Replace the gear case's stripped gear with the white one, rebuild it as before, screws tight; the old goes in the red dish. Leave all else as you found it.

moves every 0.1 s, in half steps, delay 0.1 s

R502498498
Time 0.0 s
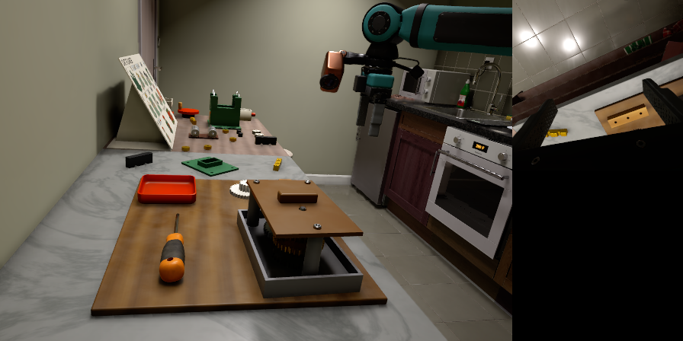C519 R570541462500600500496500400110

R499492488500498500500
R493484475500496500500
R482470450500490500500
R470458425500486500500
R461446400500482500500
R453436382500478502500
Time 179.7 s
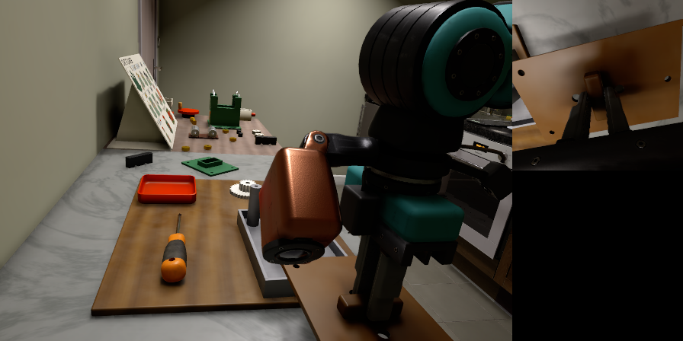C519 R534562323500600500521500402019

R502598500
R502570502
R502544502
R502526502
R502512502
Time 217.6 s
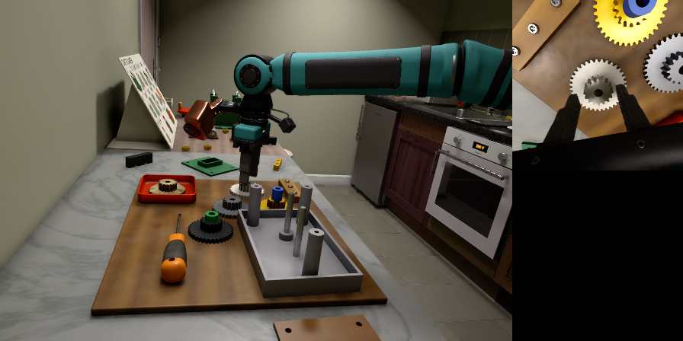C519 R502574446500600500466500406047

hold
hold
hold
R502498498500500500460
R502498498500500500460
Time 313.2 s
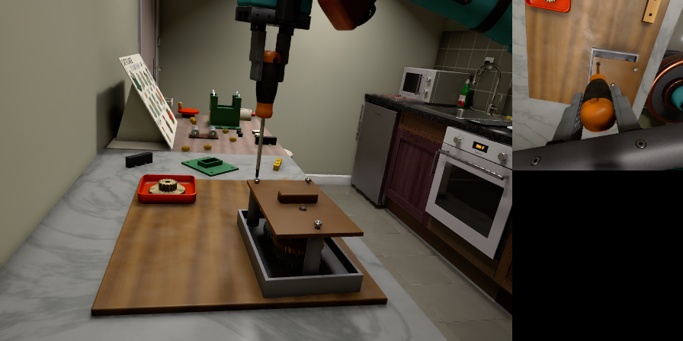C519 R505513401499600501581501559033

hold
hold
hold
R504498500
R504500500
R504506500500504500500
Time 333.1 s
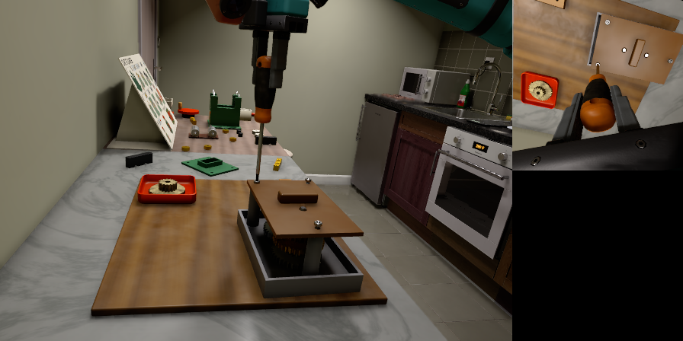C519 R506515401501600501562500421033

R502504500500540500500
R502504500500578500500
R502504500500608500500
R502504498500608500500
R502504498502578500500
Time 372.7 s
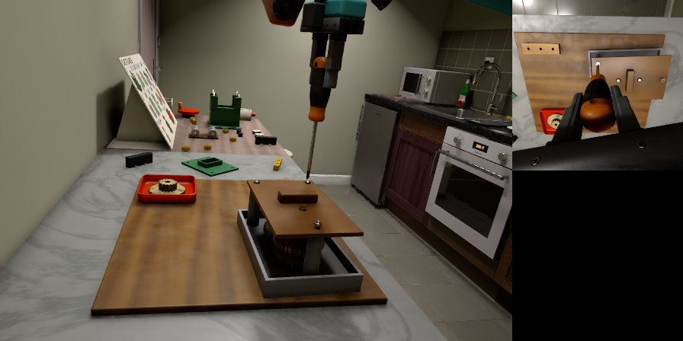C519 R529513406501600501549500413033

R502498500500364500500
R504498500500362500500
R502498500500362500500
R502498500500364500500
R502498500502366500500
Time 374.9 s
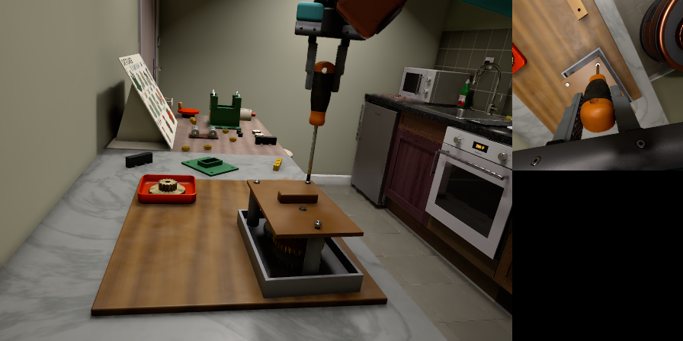C519 R529515406501600502597500476033

R502504500500642500500
R502504500500642500500
R502504498500642500500
R502504498502640500500
R502504498502640500500
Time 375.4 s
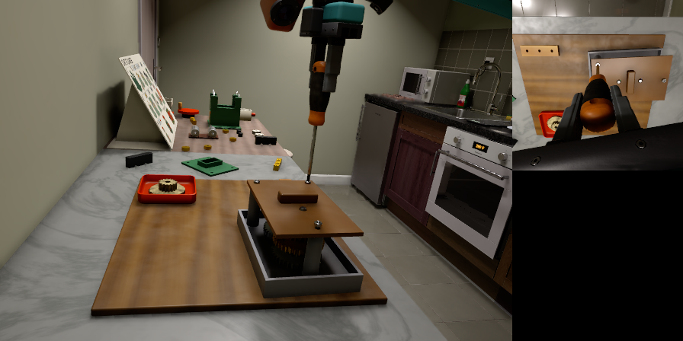C519 R529515406502600500529499404033

R502504498502640500500
R502504500500642500500
R500504500500626500500
R500504500500584500500
R500504498
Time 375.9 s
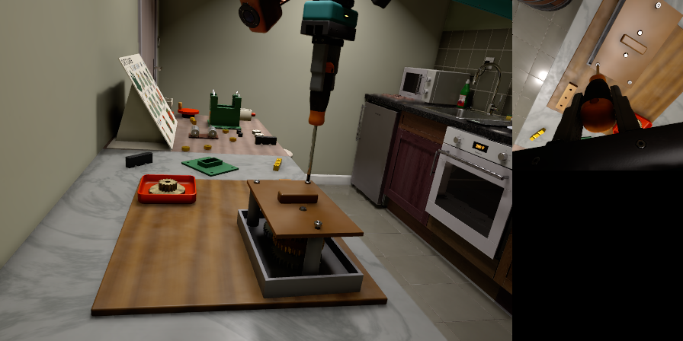C519 R529515406501600498435499424033

hold
hold
hold
R502492500500498500500
R502480498500490500500
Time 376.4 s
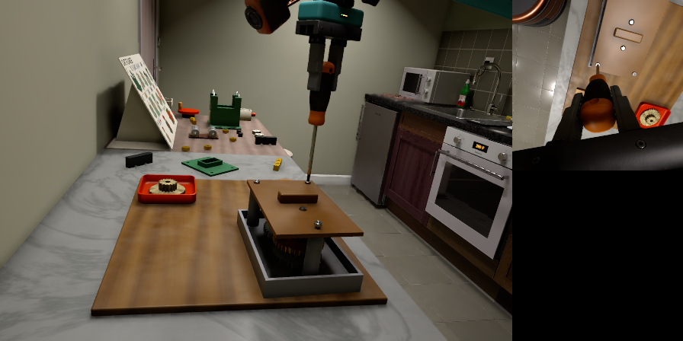C519 R529515406501600498423499436033

R501466490500470500500
R502456478500450500500
R500458462500422500500
R498468450500400500500
R500480442500384502500
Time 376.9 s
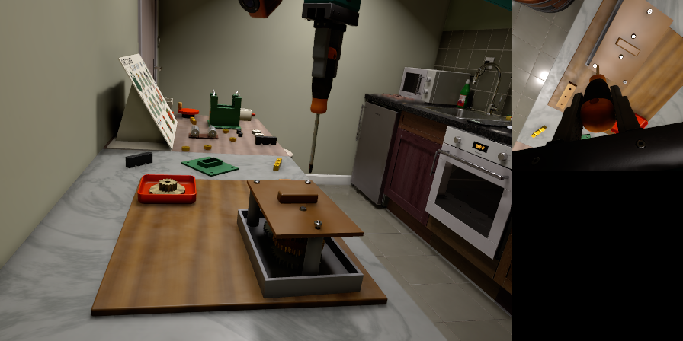C519 R529509402502600499448500415033

R499490438500376500500
R499494436500372500500
R499496434500370500500
R497498436498370500500
R499498436498370500500
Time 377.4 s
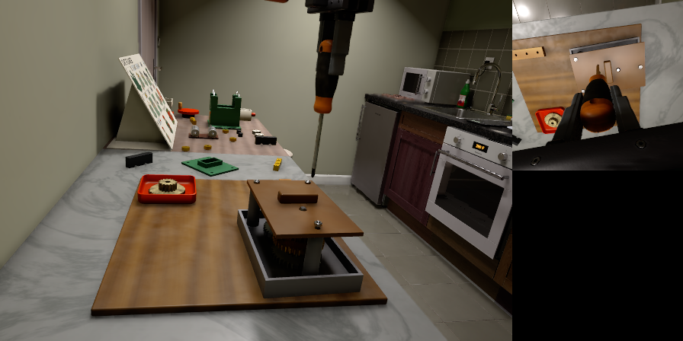C519 R528507389502600501537501407033

R497498438500370498500
R497498438500372500500
R497496438500372500500
R499496438500370500500
R499496438500370498500
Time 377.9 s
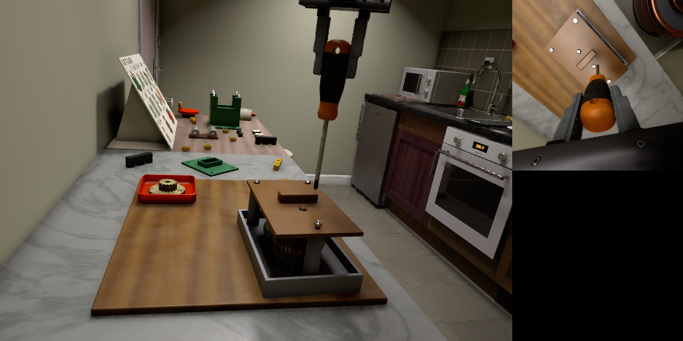C519 R527507376500600502597500476033

R499500440500374498500
R498508446500388498500
R499516456500404500500
R500522466500426500500
R501524474500444500500
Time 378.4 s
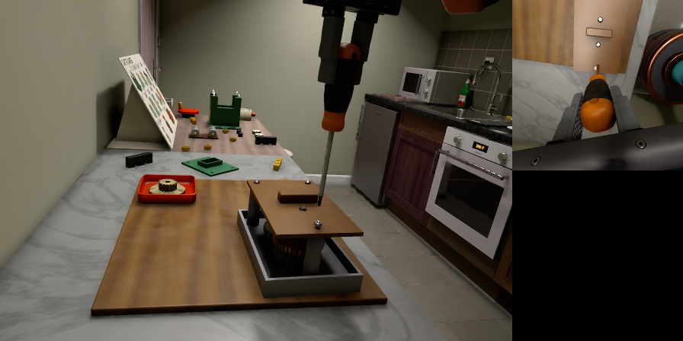C519 R527509364499600502583500556033

R500518484500466500500
hold
hold
hold
hold
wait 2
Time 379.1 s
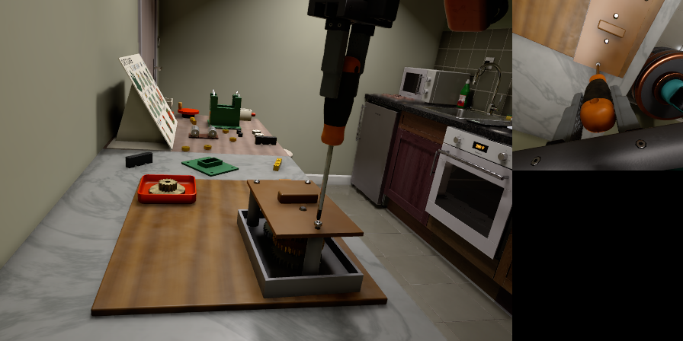C519 R526513362499600502570500571033

hold
R502498502
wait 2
R504500502
R504502502
R504508502500504500500
R502512502500518500500
R502510502500554500500
R502508502500594500500
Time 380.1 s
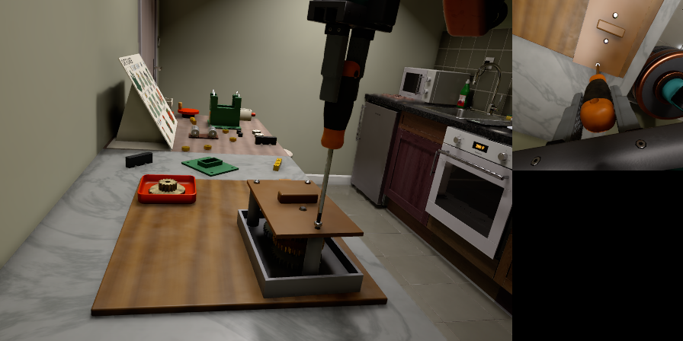C519 R527514362498600501572500569033

R500508502500624498500
R500506502500636500500
R502506502500638500500
R502506502500640500500
R502506500500640500500
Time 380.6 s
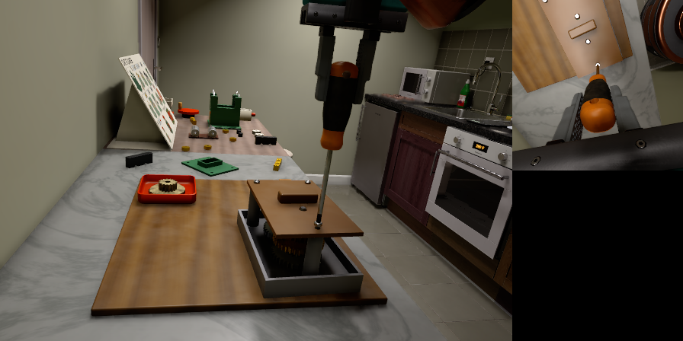C519 R526514362500600502600500494033

R502506500502640500500
R502506500502638500500
R502506500502638500500
R502506502500640500500
R502506502502640500500
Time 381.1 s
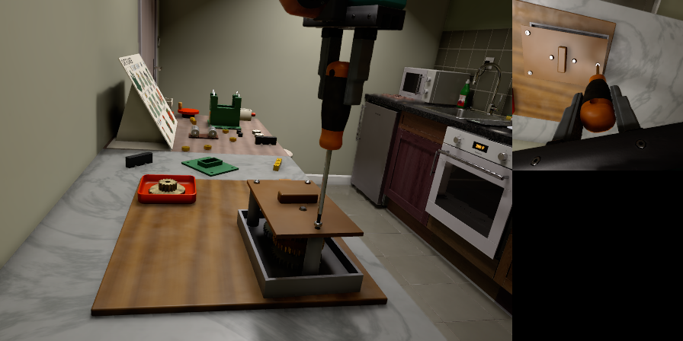C519 R527514362502600500548499412033

R502506500502640500500
R500506500502640500500
R500506500502640500500
R500506500502638500500
R502506500502638500500
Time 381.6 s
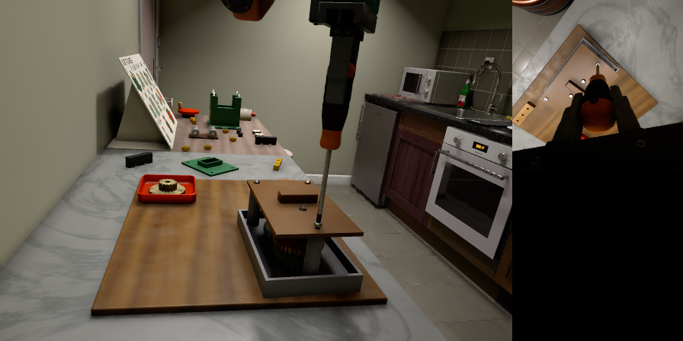C519 R527514362502600498450499414033

R502506500502638500500
R502506502502640500500
R500506502502640500500
R500506502502640498500
R500506500502640498500
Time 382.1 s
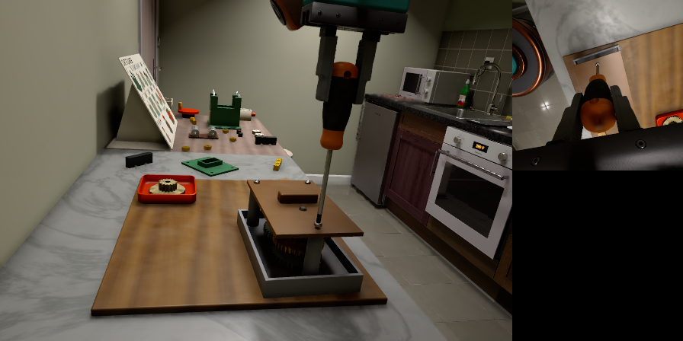C519 R527514362499600497400499497033

R500506500502634498500
R502496500502598500500
R502486502502550500500
R502484502502480500500
R502486502502422500500
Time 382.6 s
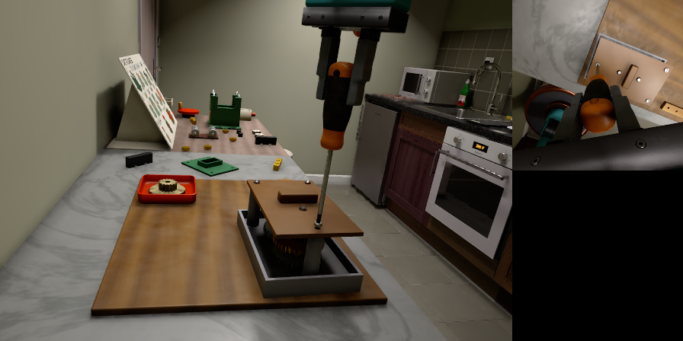C519 R526514362498600498430500571033

R504492500500382500500
R502496500500368500500
R502496500500364502500
R502496500500364502500
R504498500500364502500
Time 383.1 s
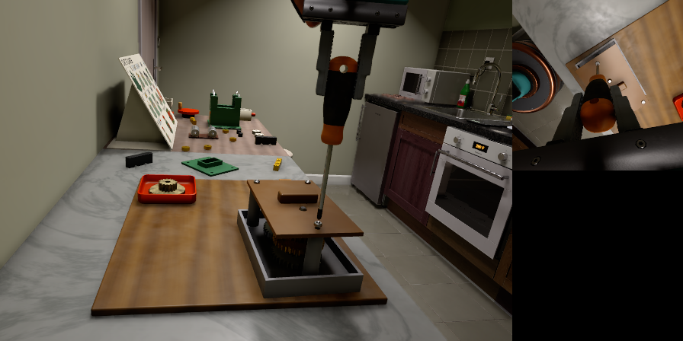C519 R526513362500600498400500504033

R504498502500364500500
R504498502500364500500
R502498502500364500500
R502498500498364500500
R502498500498364500500
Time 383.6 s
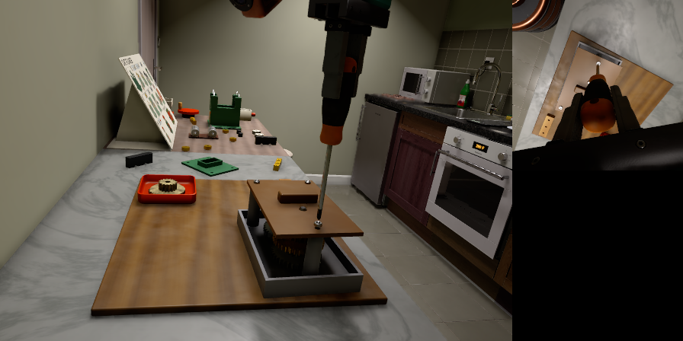C519 R527513362502600499443500418033

R502498500498364500500
R502498500500364500500
R502496500500364500500
R502496502500364500500
R502496502500364500500
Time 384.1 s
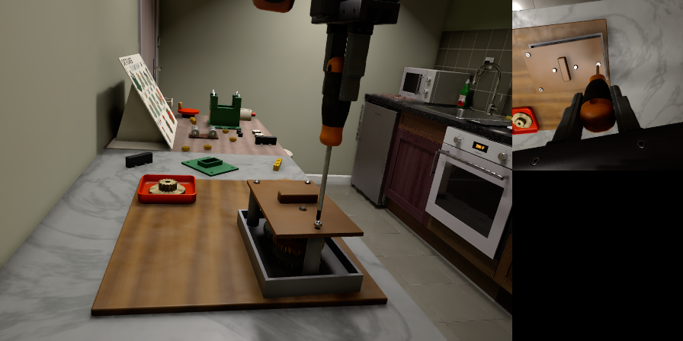C519 R527513362502600501538500408033

R502498502500364500500
R502498500500364500500
R502498500500362498500
R502498502500362498500
R502498502500364498500
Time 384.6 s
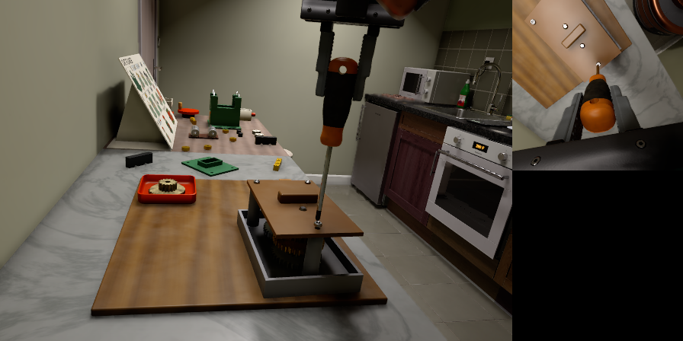C519 R526513362500600502599500483033

R502498502500364500500
R502498500500366500500
R502498500500396500500
R502496500500438500500
hold
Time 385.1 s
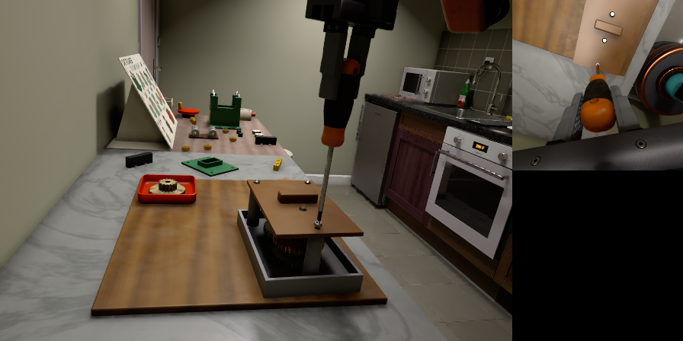C519 R526513362499600501570500572033

hold
hold
hold
R504500500502500502500
R504502500
R504506500500504500500
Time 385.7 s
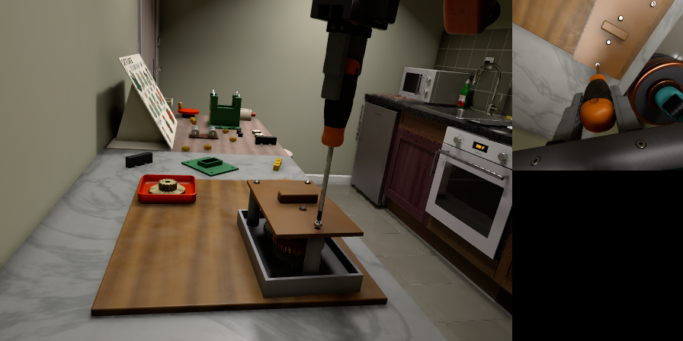C519 R526513362499600501562500579033

R502508500500518500500
R502508500500556500500
R502504502500598500500
R502502502500626500500
R502504502500638500500
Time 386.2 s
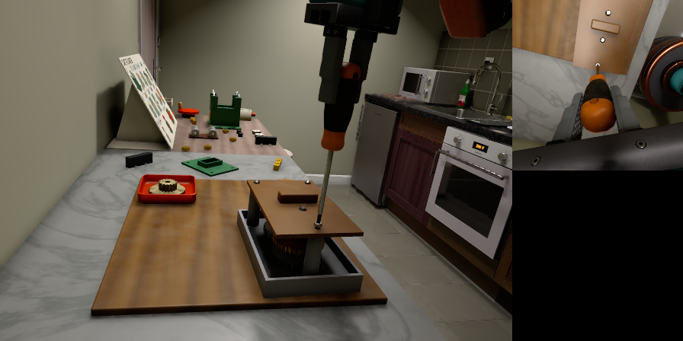C519 R527514362499600502585500552033

R502504502500642500500
R502504502500642500500
R502504502500644500500
R502504502500642500500
R502504500500644500500
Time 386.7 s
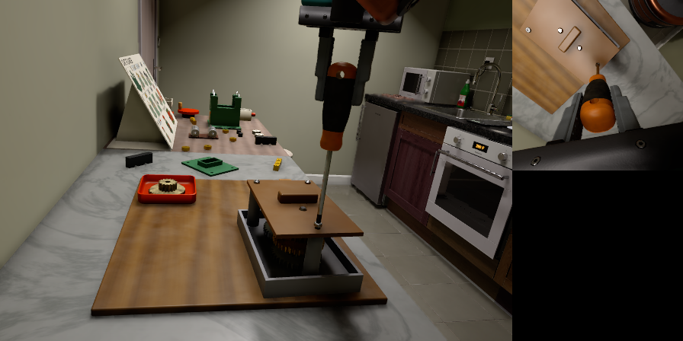C519 R527514362501600501588499453033

R502504500500642500500
R502504500500642500500
R502504500502642500500
R502504500502644500500
R502504500502644500500
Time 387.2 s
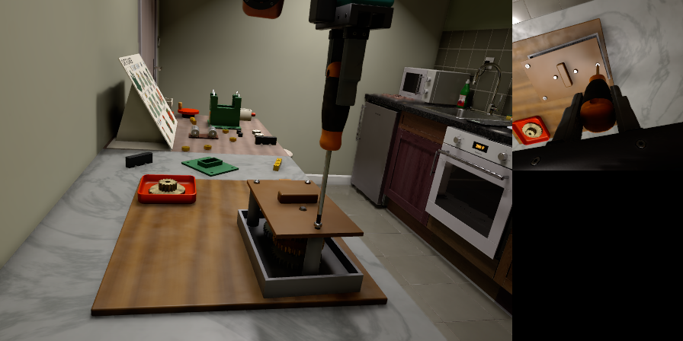C519 R527514362502600499504499400033

R502504500502642500500
R502504500502642500500
R502504500502642500500
R502504502500644500500
R502504502500644500500
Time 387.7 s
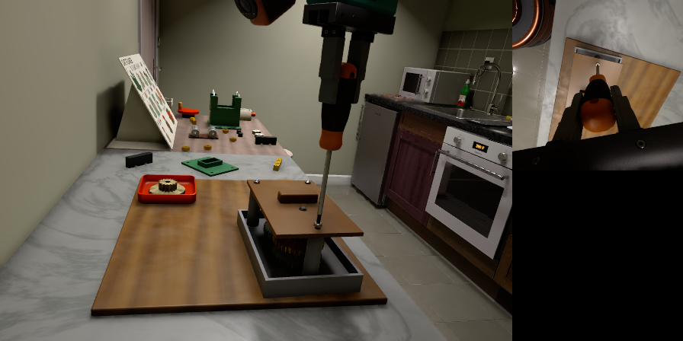C519 R527514362501600498416499446033

R500504502500642498500
R500504500502642498500
R500504500502642498500
R502502500502638498500
R502494500500602500500
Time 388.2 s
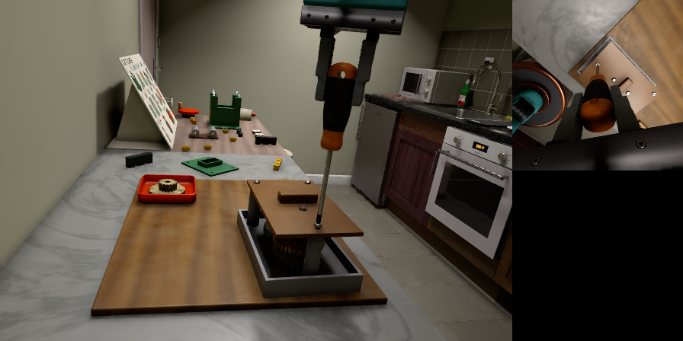C519 R527514362498600498411500545033

R502486502500552500500
R502484502500480500500
R502486502500420500500
R504494500500382500500
R502496500500368500500
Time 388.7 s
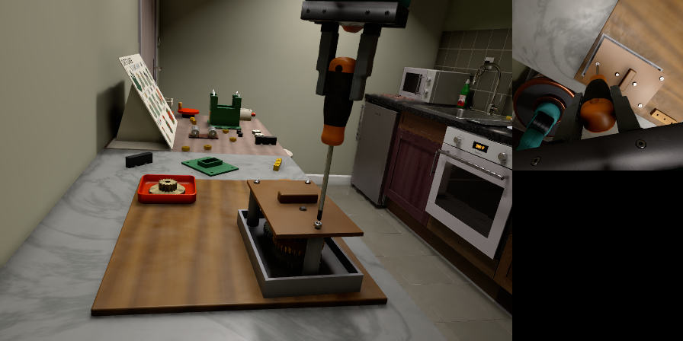C519 R526513362499600498414500551033

R504498500500366502500
R502496500500364502500
R504498500500364502500
R502498500500364502500
R502498502500364502500
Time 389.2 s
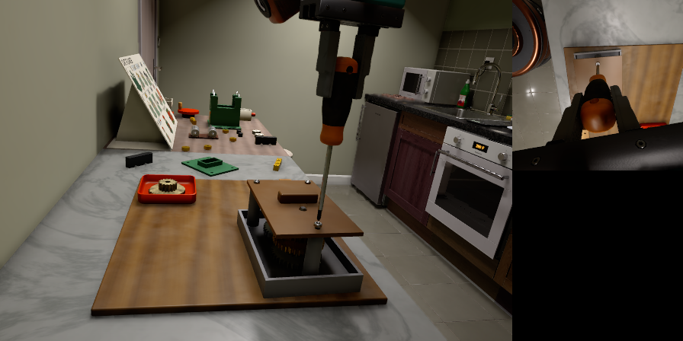C519 R527513362501600498411500455033

R502498502500364500500
R504498502500364500500
R502498500500364500500
R502498500500364500500
R502496500498364500500
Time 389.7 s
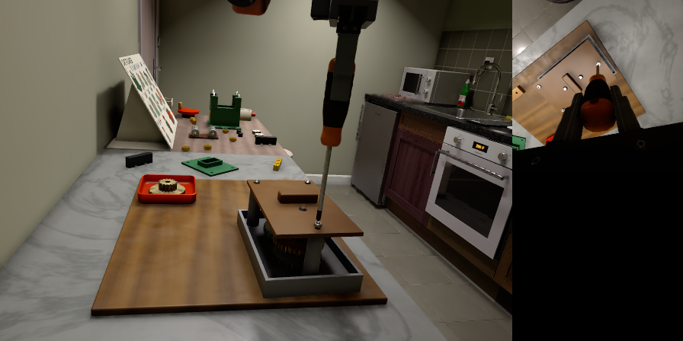C519 R527513362502600500489500401033

R502498500498364500500
R502498502498364500500
R502498502500362500500
R502496502500362500500
R502496500500364500500
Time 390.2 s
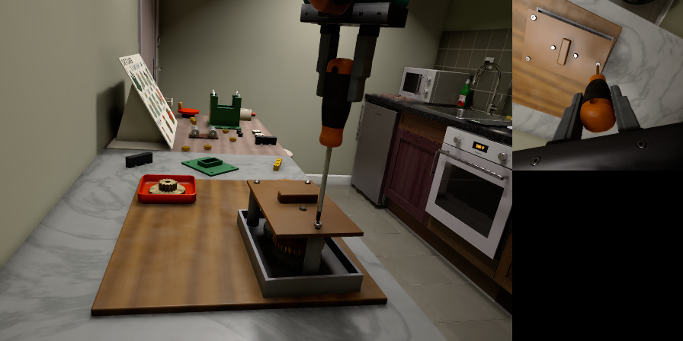C519 R526513362501600501578500438033

R502498500500364500500
R502498500502364500500
R502498502502364500500
R502498502502364500500
R502498502500364500500
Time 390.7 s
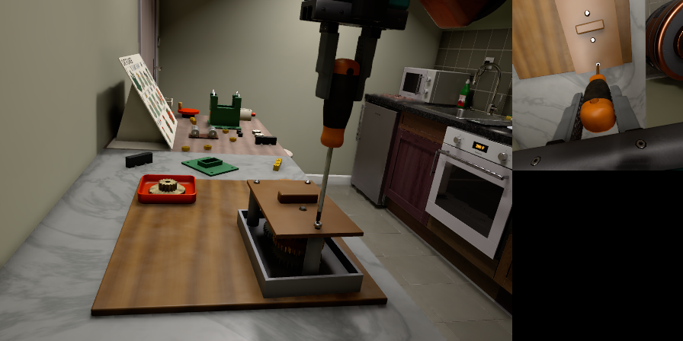C519 R526513362499600502594500533033

R502496500500394500500
R504496500500438500500
hold
hold
hold
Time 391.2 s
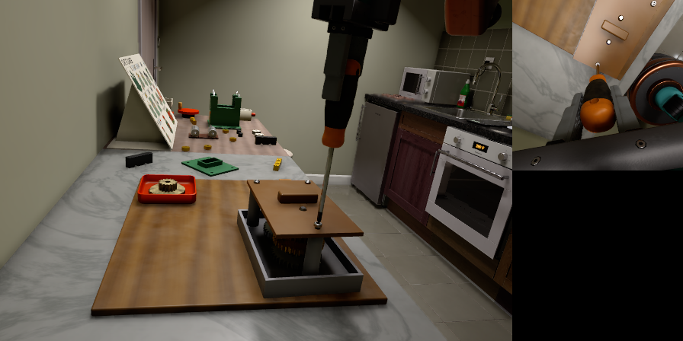C519 R527513362498600501562500579033

R502498500
R500500500
R500506500502504500500
R502510502502518500500
R502508502500556500500
R504504502500596500500
R502502502500626500500
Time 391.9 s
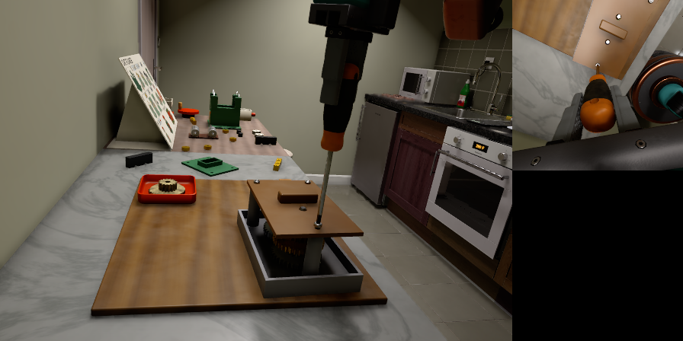C519 R526514362498600502570500572033

R502502500500638500500
R502502502500642500500
R502502502500644500500
R502502502500644500500
R502502500500644500500
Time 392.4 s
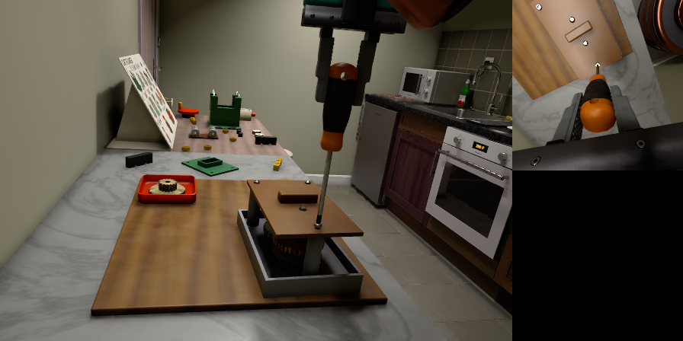C519 R526514362501600502599499483033

R502502500500642502500
R502502500500642502500
R502502500500642502500
R502502500500642500500
R502502500500642500500
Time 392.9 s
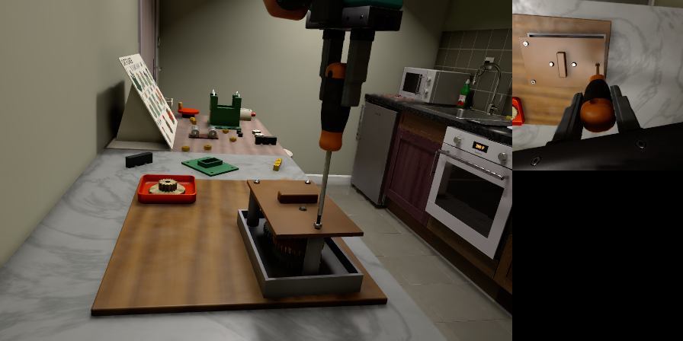C519 R527514362503600500535499406033

R502502500500644500500
R502502500502644500500
R502504500502644500500
R502504500502642500500
R502504500502642500500
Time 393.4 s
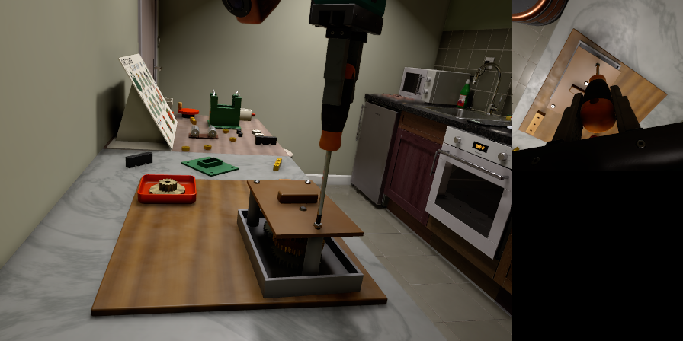C519 R527515362502600498436499423033

R500504500502642500500
R500504500502642500500
R500504502500642500500
R502504502500644500500
R502502502500638500500
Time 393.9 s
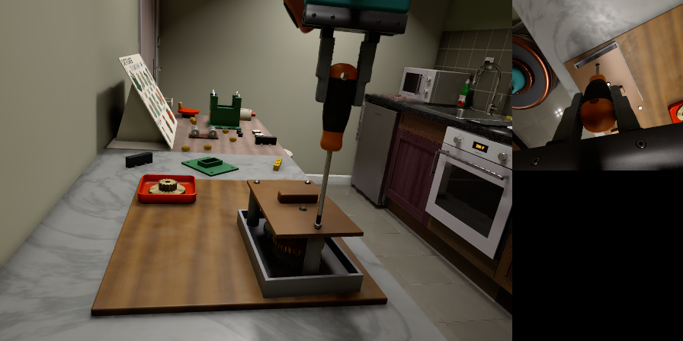C519 R527515362499600497401499515033

R500494500502602498500
R500486500502550498500
R500484500502480500500
R504486502500422502500
R506492499500382500500
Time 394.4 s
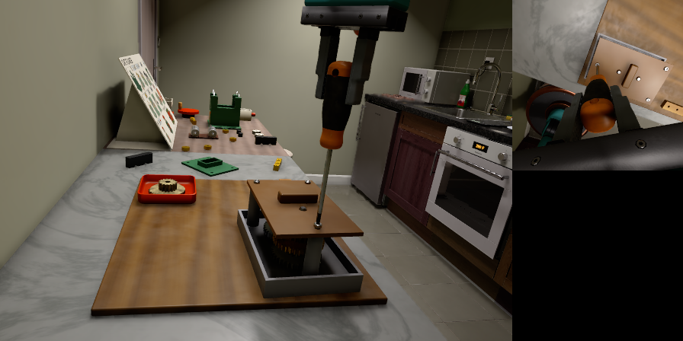C519 R526514362498600499427500569033

R504496502500368500500
R502498500500364500500
R502498500500364502500
R502498500500364502500
R502498500500364502500
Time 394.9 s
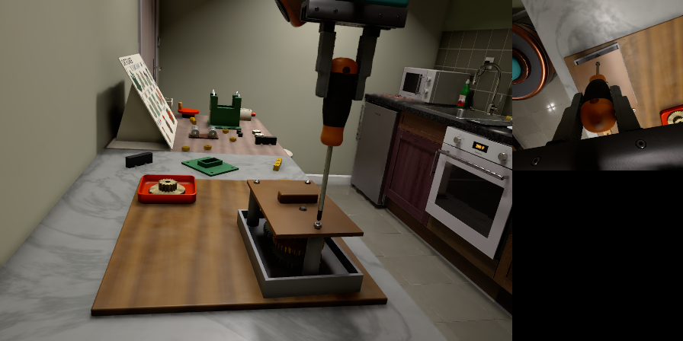C519 R526513362500600498401500484033

R502498502500364500500
R504496502500364500500
R504496502500364500500
R502498500498364500500
R502498500498364500500
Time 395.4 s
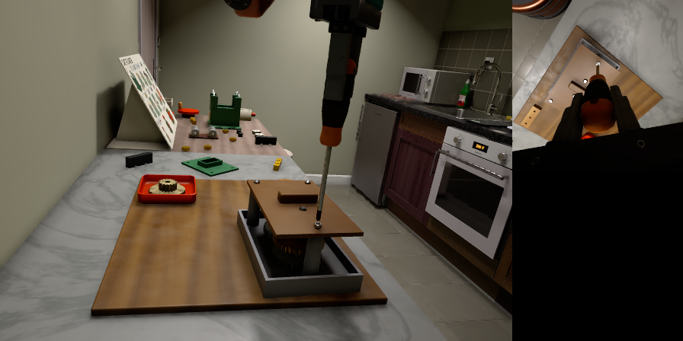C519 R527513362502600499461500408033

R502498500498364500500
R502498502500364500500
R502498502500364500500
R502498502500364500500
R502498500500364500500
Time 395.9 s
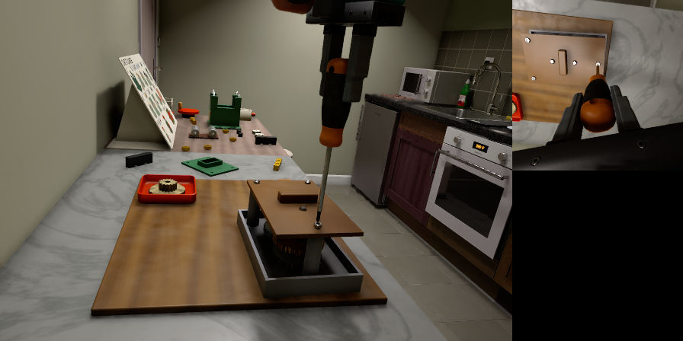C519 R527513362502600501556500417033

R502496500500364500500
R502496500500364500500
R502498502500362498500
R502498502502362500500
R502498502502364500500
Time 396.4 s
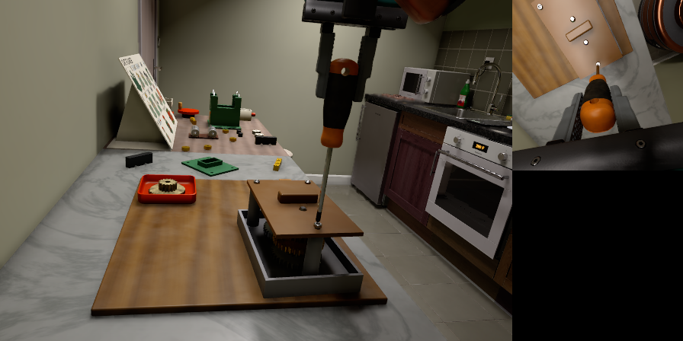C519 R526513362500600502600500503033

R502496500500366500500
R502496500500396500500
R502498500500438500500
hold
hold
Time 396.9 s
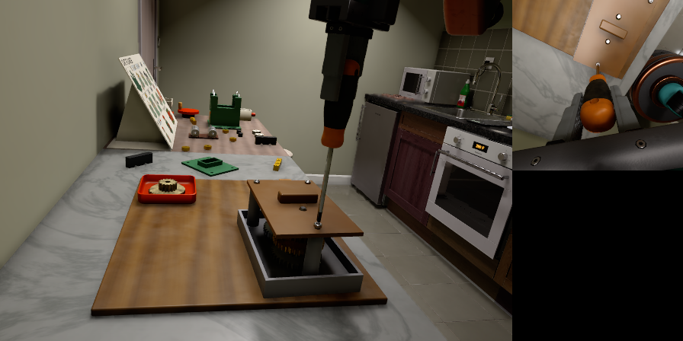C519 R526513362498600501564500577033

hold
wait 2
R502500502
R502504502500504500500
R502508502500516500500
R502506500500556500500
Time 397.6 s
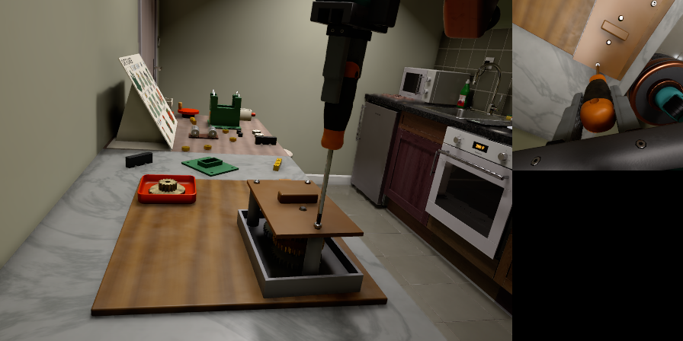C519 R526514362498600501563500578033

R504504500500596500500
R502502500500626500500
R502502502500638500500
R502502502500642500500
R502502502500642500500
